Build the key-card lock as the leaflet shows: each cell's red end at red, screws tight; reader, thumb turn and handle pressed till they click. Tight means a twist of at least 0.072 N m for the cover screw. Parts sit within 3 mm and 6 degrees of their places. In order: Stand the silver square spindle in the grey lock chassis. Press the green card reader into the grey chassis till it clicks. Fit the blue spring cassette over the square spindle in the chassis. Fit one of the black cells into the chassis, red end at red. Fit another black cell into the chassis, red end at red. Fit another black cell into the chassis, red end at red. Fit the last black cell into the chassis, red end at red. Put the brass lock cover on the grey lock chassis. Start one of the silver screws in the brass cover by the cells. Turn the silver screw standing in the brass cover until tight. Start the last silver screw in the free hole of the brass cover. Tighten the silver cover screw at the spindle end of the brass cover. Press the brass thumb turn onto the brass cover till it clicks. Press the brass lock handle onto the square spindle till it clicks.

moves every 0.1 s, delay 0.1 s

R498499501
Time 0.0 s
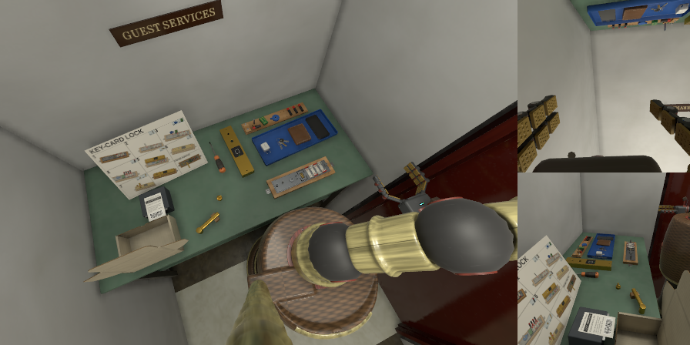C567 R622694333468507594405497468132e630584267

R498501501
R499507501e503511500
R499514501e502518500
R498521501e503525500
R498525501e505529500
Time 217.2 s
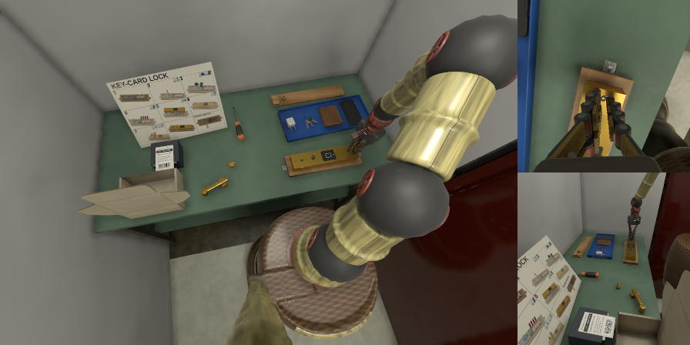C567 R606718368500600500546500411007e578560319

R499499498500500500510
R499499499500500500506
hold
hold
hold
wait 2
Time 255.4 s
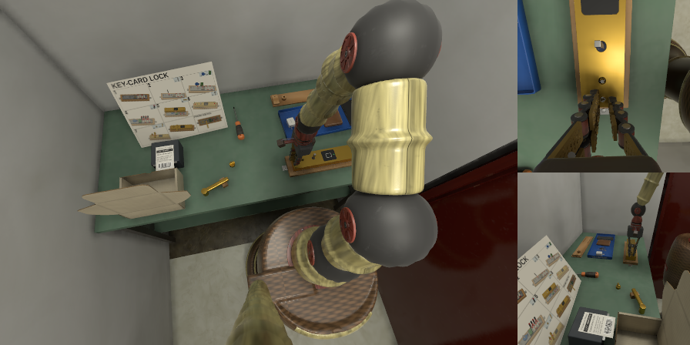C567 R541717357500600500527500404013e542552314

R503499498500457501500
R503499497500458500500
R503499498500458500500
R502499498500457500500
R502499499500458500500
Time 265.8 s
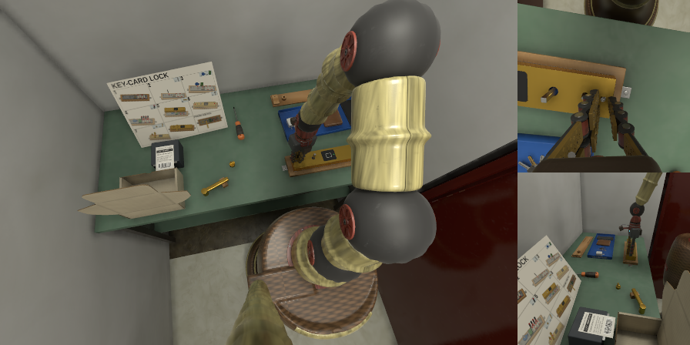C567 R541717359500600500410500457014e542552315

R500499497500459500500
R500499497500459500500
R500499497500458500500
R501499497500458500500
R501499497500458500500
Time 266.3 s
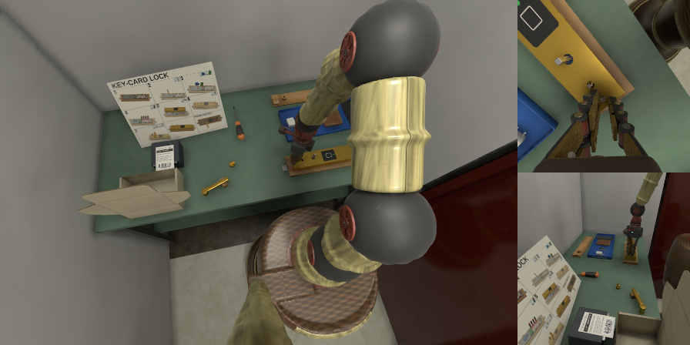C567 R541717358500600500462500408014e542552314

R501499497500458500500
R501499497500458500500
R502499497500458500500
R503499498500458500500
R503499498500458500500
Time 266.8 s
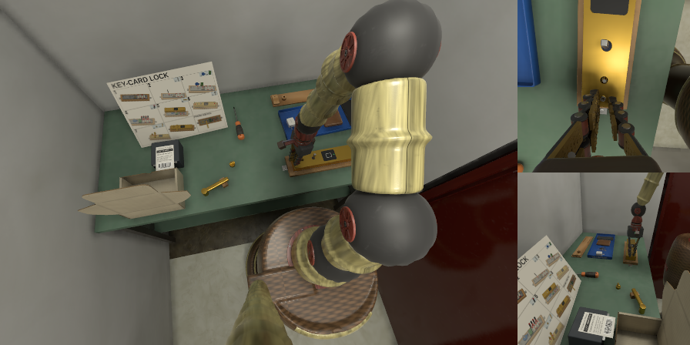C567 R541717357500600500536500407014e542552314

R502499498500458500500
R502499498500458500500
R502499498500458500500
R503499498500458500500
R503499499500458500500
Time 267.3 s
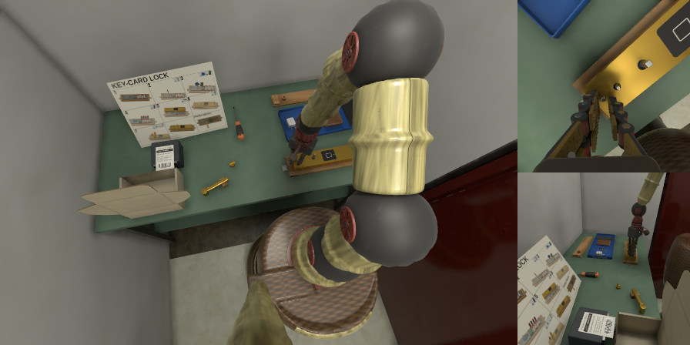C567 R542717356500600500591500458014e543551314

R503499499500458500500
R503499500500459500500
R503500500500460500500
R502500500500460500500
R502500500500459500500
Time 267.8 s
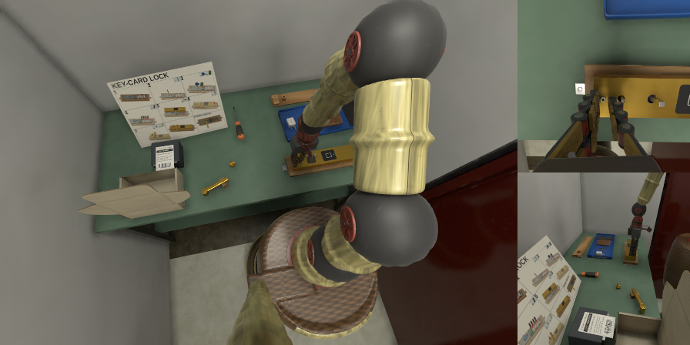C567 R543717356500600500595500531014e543552314

R501500501500468500500
R501500500500484500500
hold
hold
R500500499500500500493
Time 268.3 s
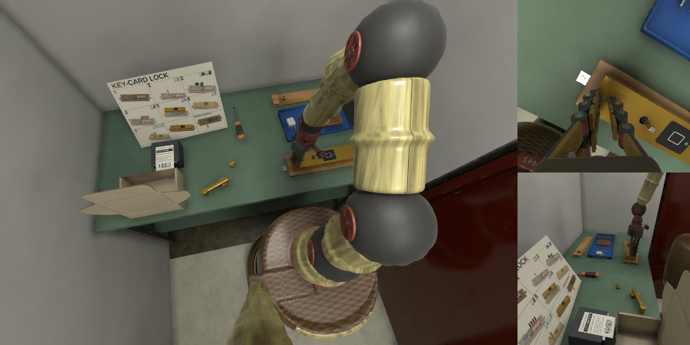C567 R543717357500600500573500568014e543552314

R500500499500500500493
R500500499500501500493
hold
hold
hold
hold
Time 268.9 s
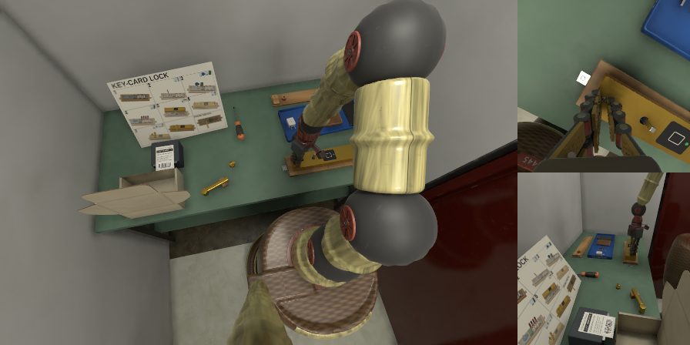C567 R543717356500600500573500568008e543552314

hold
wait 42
R501500499500503501500
R500500499500517501500
R500500498500532500500
R499500498500540499500
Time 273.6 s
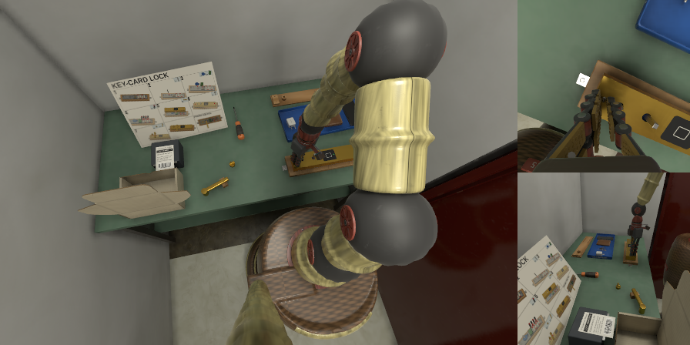C567 R543718356500600500583501556008e544552314

R499500498500542500500
R499500498500543500500
R499500499500542500500
R499500499500542500500
R499500499500542501500
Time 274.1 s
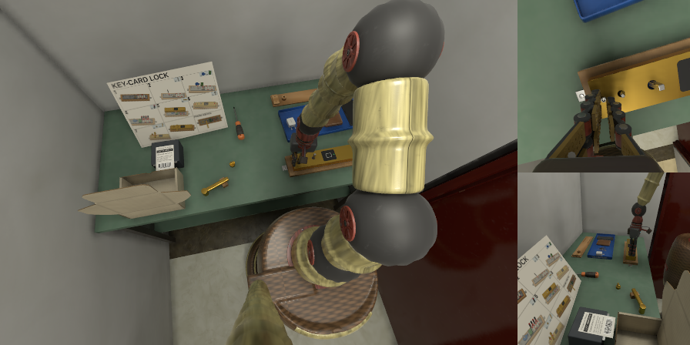C567 R542717356500600500599499486008e543552314

R499500499500543501500
R499500500500543500500
R499500500500543500500
R499500500500542500500
R499500500500543500500
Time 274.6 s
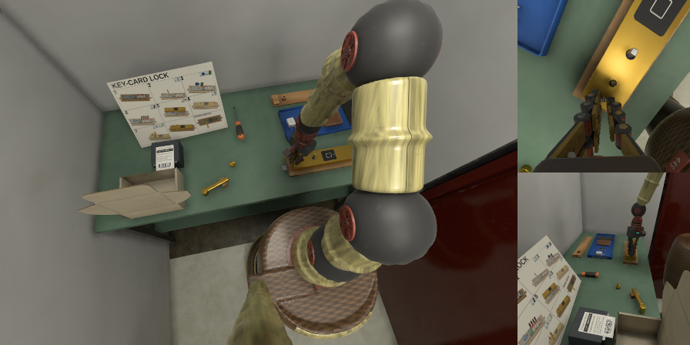C567 R541718357500600500568500427008e542552314

R500500500500543500500
R500500500500543501500
R500500500500543501500
R500500500500543500500
R500500500500542500500
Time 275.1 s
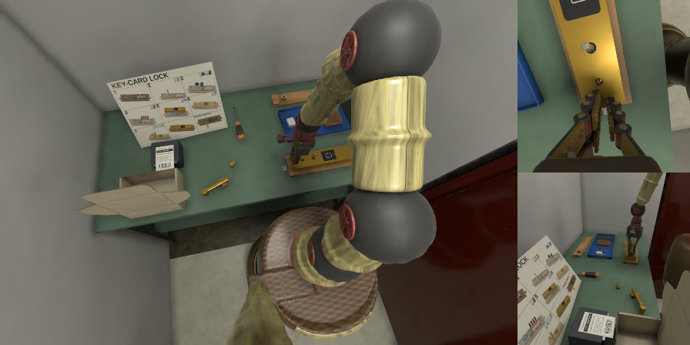C567 R541718358500600500492500400008e542552315

R501500500500542500500
R501500500500543500500
R501500500500543500500
R501500500500543500500
R502500500500543500500
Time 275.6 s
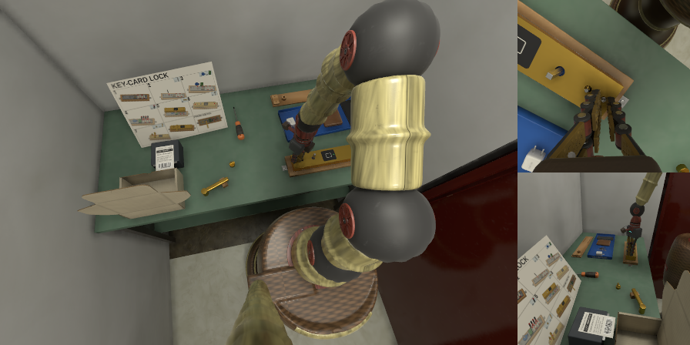C567 R541718358500600500426500432008e542552315

R502500500500540500500
R501500499500526500500
R500500499500511500500
hold
hold
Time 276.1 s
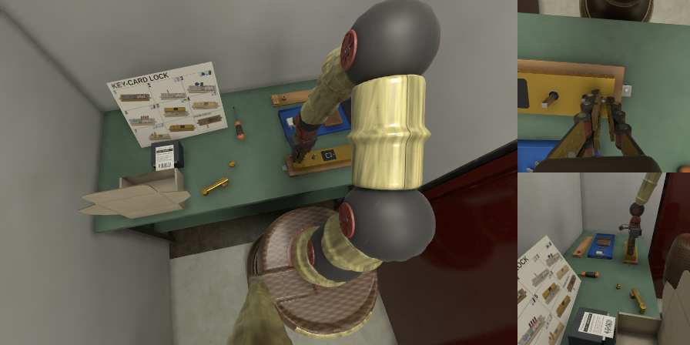C567 R542718359500600500404500471008e542552316

R500500499500501501505
hold
hold
hold
R500500499500500500500
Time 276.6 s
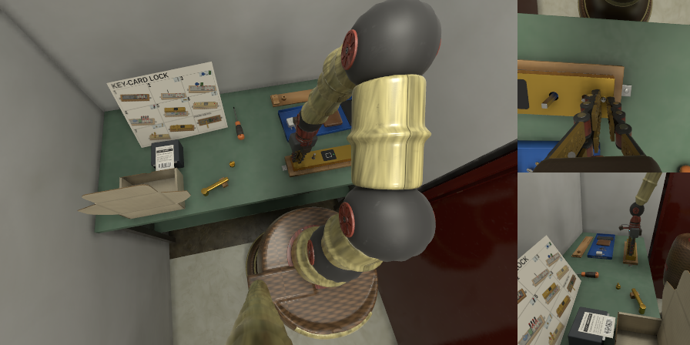C567 R542718359500600500404500472010e543552316

R500500499
R500500499500498500500
R500500498500484500500
R499500498500469500500
R499500498500461500500
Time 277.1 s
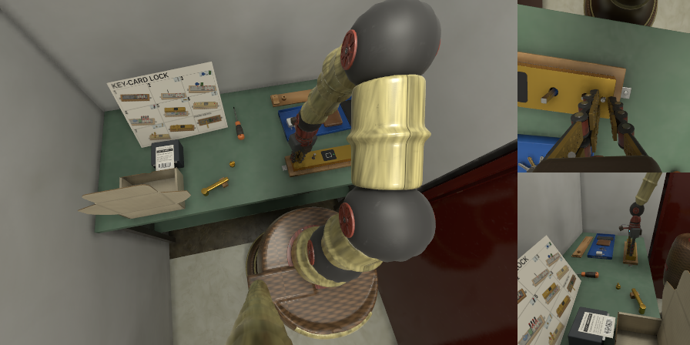C567 R541717359500600500409500458013e542552316

R498499498500460500500
R498499497500459500500
R499499497500458500500
R500499496500458501500
R500499496500458501500
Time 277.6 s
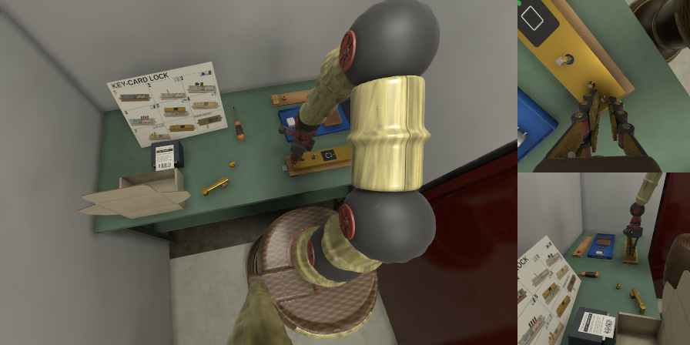C567 R541717358500600500462500408013e542552315

R501499497500458500500e500500505
R501499498500458500500
R501499498500458500500
R502499497500458500500
R502499497500458500500
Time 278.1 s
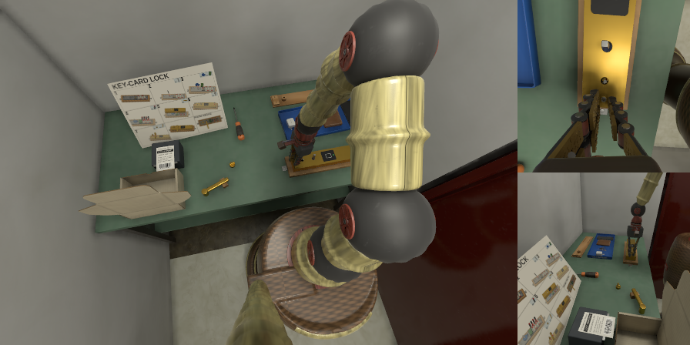C567 R541718357500600500536500407013e542552315

R502499497500458500500
R502499497500458500500
R502499498500458500500
R503499499500458500500
R503499499500458500500
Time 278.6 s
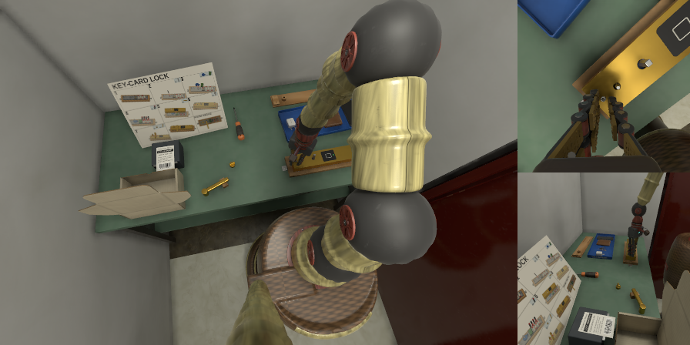C567 R542718356500600500591500457013e543552315

R503499499500458500500
R503499500500458500500
R503500500500459500500
R502500500500460500500
R502500501500460500500
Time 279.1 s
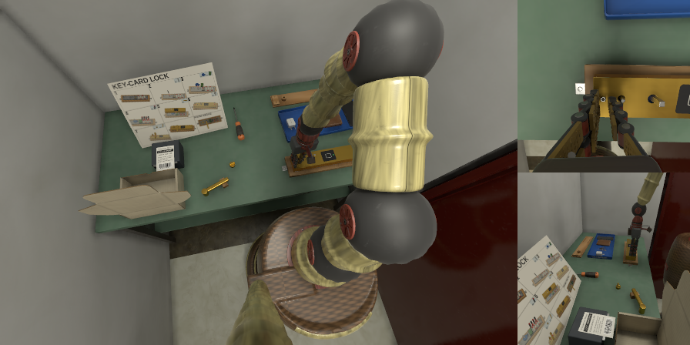C567 R543718356500600500595500531013e543552315

R502500501500462500500
R501500500500475500500
hold
hold
hold
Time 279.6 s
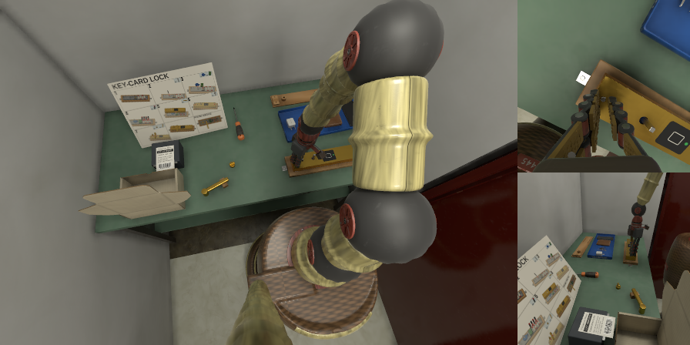C567 R543718357500600500573500569013e543552315

R500500499500500501493
R500500499500500501493
R501500499500501500493
hold
hold
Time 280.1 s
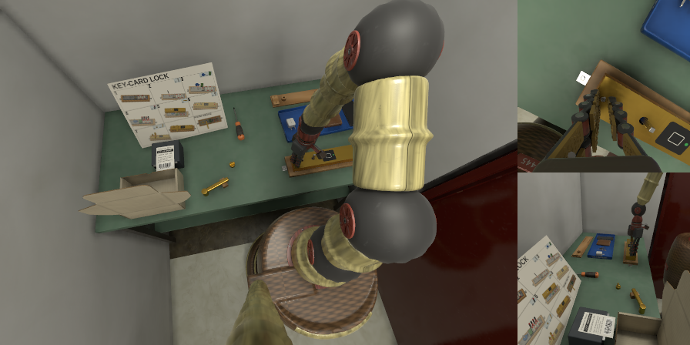C567 R543718357500600500573500569010e544552315

R501500499500500500491
hold
hold
R500500499500510500500
R500500499500525500500
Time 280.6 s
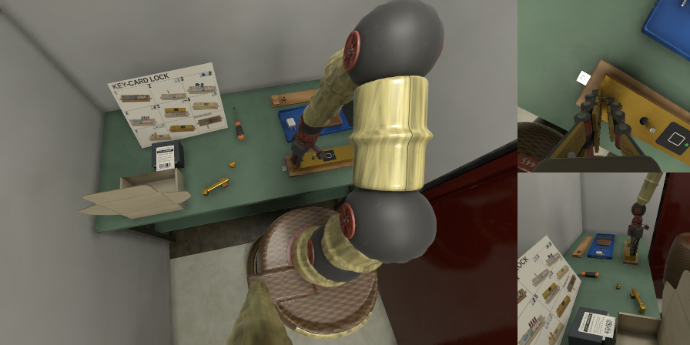C567 R543718356500600500573500568007e544552315

R499500498500537500500
R499500498500541500500
R499500498500541500500
R499500499500541500500
R499500499500542500500
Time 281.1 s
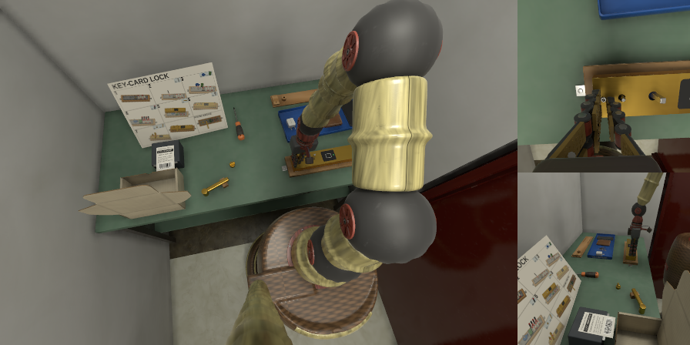C567 R542718356500600500600500510007e543552315

R499500499500542500500
R499500499500542500500
R499500499500543500500
R499500500500543500500
R499500500500543500500
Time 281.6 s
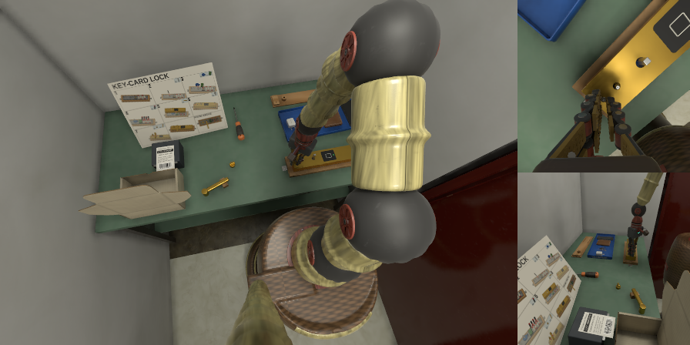C567 R541718356500600500580500440007e543552315

R499500500500543500500
R499500500500543500500
R500500500500543500500
R500500500500543500500
R500500500500544500500
